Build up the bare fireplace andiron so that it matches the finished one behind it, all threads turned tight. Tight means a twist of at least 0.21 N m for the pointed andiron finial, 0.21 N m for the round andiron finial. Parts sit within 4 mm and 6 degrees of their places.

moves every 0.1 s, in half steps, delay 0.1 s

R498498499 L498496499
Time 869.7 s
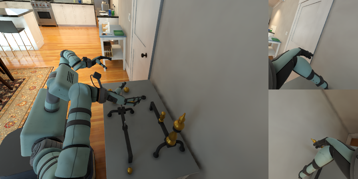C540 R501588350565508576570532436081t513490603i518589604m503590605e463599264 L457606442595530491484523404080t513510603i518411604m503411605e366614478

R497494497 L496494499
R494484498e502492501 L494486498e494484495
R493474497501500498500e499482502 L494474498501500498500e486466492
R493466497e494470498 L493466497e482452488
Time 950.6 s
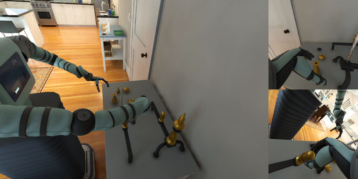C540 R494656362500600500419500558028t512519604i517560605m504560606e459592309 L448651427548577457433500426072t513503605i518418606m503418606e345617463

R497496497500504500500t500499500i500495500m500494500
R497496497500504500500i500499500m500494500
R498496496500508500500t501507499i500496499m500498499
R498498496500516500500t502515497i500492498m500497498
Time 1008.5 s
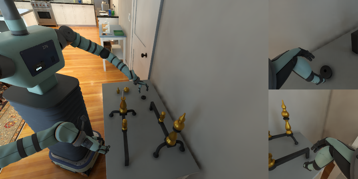C540 R471651321545577545571500429044t513511605i518567606m503568606e372608278 L529679458516596478409506459063t513499604i518423606m503423606e441609491

hold
L498500499
L501516496
L503534493
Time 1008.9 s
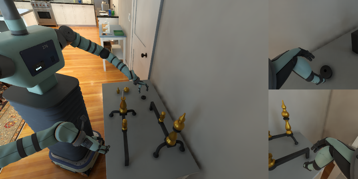C540 R471651321545577545571500429044t513511605i518567606m503568606e372608278 L529680458516596479409506459063t513499604i518423606m503423606e440609491

L506546489
L506550489
L505546491
L503536493
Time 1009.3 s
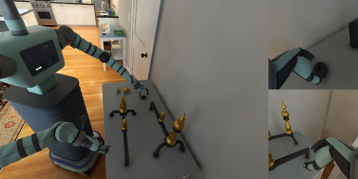C540 R471651321545577545571500429044t513511605i518567606m503568606e372608278 L531692456516596478409506460063t513499604i518423606m503423606e442614479

L501518496
L498504499500498500500
hold
hold
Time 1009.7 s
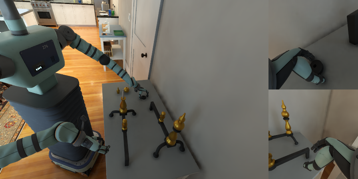C540 R471651321545577545571500429044t513511605i518567606m503568606e372608278 L532695455516596479409506459063t513499604i518423606m503423606e443615475

hold
L497496500
Lt500495500i500504500m500505500
hold
Lt500495500i500504500m500505500
Lt500495500i500504500m500505500
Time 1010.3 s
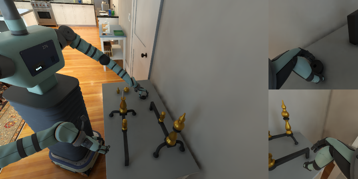C540 R471651321545577545571500429044t513511605i518567606m503568606e372608278 L532695455516596479409506459056t513495604i518426606m503427606e443615475

Lt500495500i500504500m500505500
Lt499495500i500504500m500505500
Lt499496500i500505500m500505500
Lt500496500i500505500m500506500
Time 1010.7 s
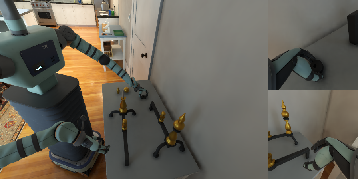C540 R471651321545577545571500429044t513511605i518567606m503568606e372608278 L532695455516596479409506459044t513489604i518432606m504433606e443615475

Lt500496500i500505500m500506500
Lt500501500i500505500m500501500
Lt500499500i500501500m500502499
Lt500492499i499504499m500503499
Lt501485498i499507499m500505499
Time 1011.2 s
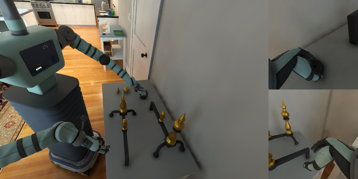C540 R471651321545577545571500429044t513511605i518567606m503568606e372608278 L532695455516596479409506459041t513490605i518436606m503436606e443615475

Lt501482497i499510498m500506498
L488488498500502500500
L475474496500504500500t501483497i500511498m500508498
L458454492500508500500
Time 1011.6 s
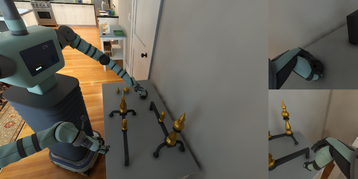C540 R471651321545577545571500429044t513511605i518567606m503568606e372608278 L530694455516596479409506460038t513487604i517437605m503437605e441615480

L442438486500512500500e469480586
L434426480500516500500e471470584
L433420472500516500500e475466570
L443416459500516500500
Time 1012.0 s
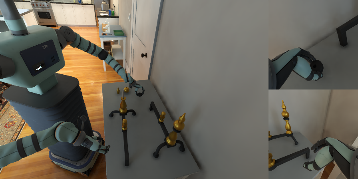C540 R471651321545577545571500429044t513511605i518567606m503568606e372608278 L518680451514596478405507468038t513487604i518437605m503437605e434610498

L453416447499518502500
L461416440499518502500
L465414438499516502500
L466414437499516502500e519470502
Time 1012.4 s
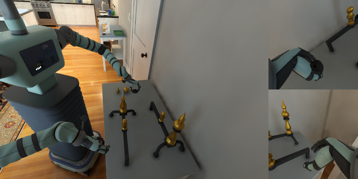C540 R471651321545577545571500429044t513511605i518567606m503568606e372608278 L508662440511596476402507480038t513487604i518437605m503437605e435604503

L465416438500516500500e523470498
L463414437500516500500e525474492
L463414437499516502500e528476487
L466414437499516502500e531474481
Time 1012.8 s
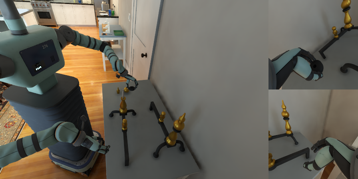C540 R471651321545577545571500429044t513511605i518567606m503568606e372608278 L500644426509596475401507492038t513487604i518437605m503437605e440598501

L466414437500516500500e534472476
L465416438500516500500t500482497
L467422442499516502500
L472432452499514502500
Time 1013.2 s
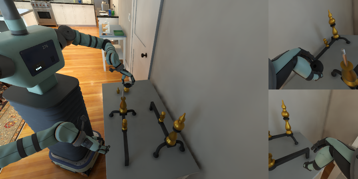C540 R471651321545577545571500429044t513511605i518567606m503568606e372608278 L493627413506596474400507504038t513487604i518437605m503437605e447592496

L478448464500510500500
L486466479500506500500
L493484492
hold
